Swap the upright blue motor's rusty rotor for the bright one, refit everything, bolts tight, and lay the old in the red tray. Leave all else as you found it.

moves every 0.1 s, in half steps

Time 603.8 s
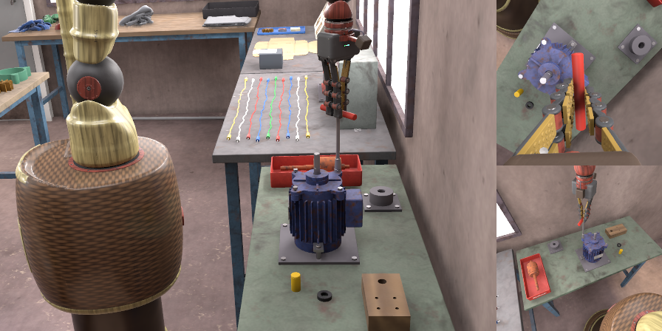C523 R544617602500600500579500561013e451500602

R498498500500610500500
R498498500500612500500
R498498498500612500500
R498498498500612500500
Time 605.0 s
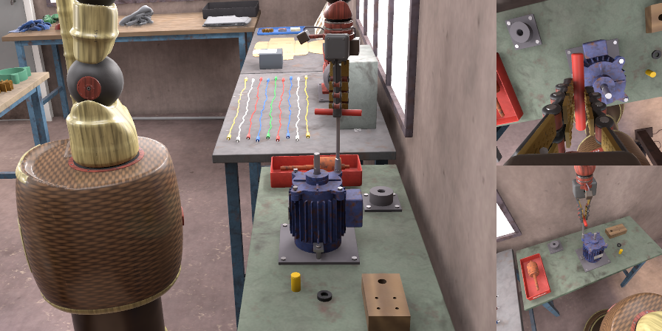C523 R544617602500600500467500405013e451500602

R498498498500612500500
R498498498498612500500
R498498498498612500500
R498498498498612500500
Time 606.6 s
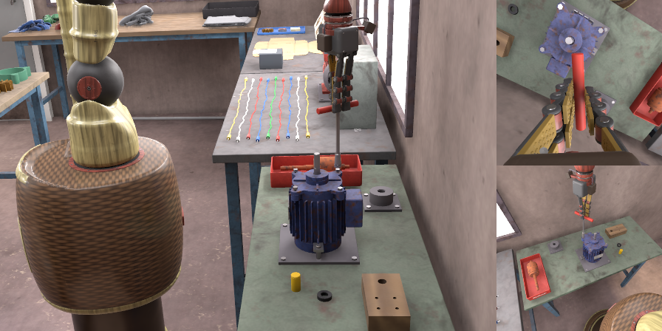C523 R544614602500600500455501589013e449499602

R498498498502388500500
R498496498500388500500
R498496498500388500500
R498496500500388500500
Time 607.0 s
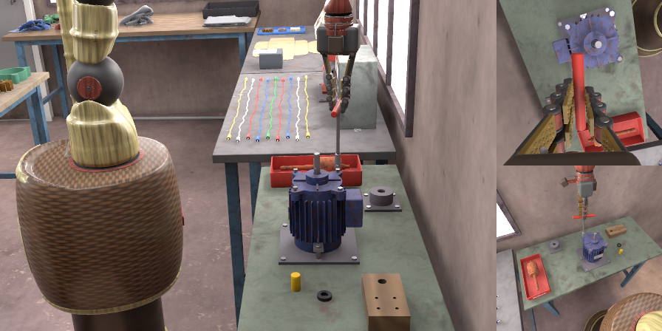C523 R544614602500600500404500528013e450499602

R498496500500388500500
R498496500500388500500
R498496498502388500500
R498496498502388500500
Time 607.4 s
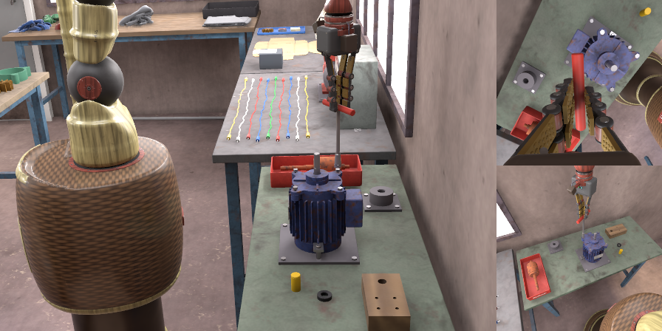C523 R544614602500600500414500449013e450499602

R498496498500388500500
R498496498500388498500
R498496500500386500500
R496496501500386500500
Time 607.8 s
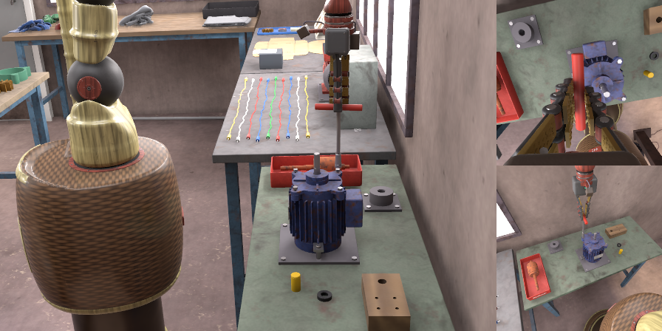C523 R545614602500600500478500402013e450499602

R498496500500388500500
R498496498500388500500
R498496498500388500500
R498496500502388500500
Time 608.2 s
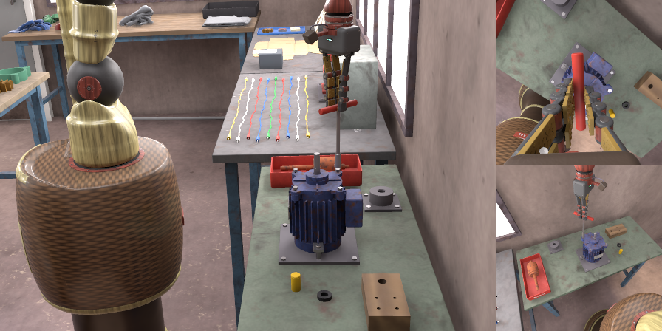C523 R544614602500600500565500424013e450499602

R498496500502388500500
R498496498500388498500
R498498498500388498500
R496496501500388500500
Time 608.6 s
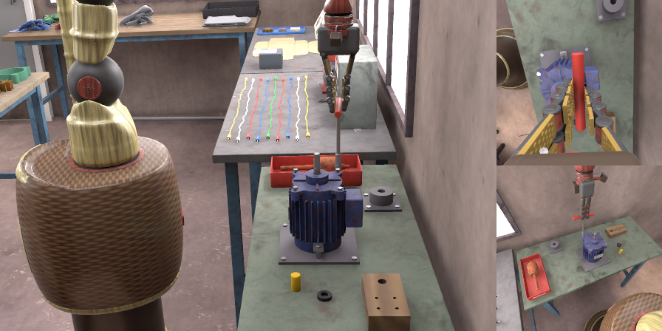C523 R544614602500600500600500496013e450499602

R498496500500388500500
R498496498500388500500
R498496498500394500500
R498496498502432500500
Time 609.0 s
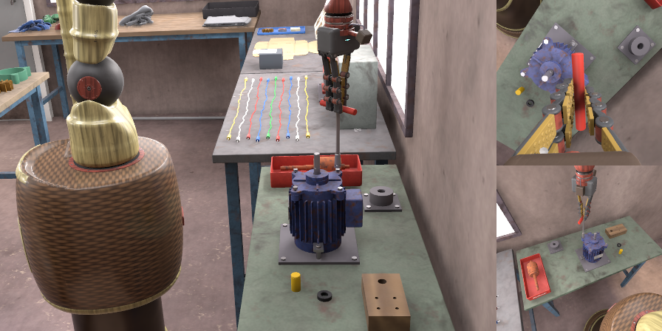C523 R544614602500600500578500562013e450499602

R498496500
R498496500500496500500
hold
hold
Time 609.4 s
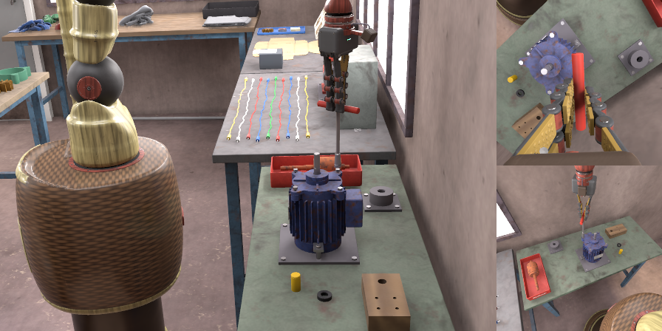C523 R544614602500600500564500577013e450499602

R498502498
R498506498
R498512498
R498514498
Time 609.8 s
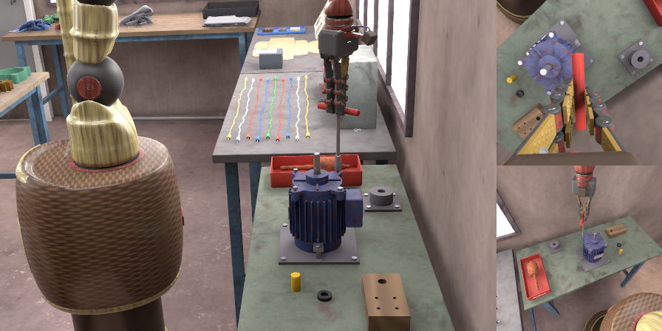C523 R545616602500600500564500577013e451499602

R496510499
hold
hold
R498498500500546500500
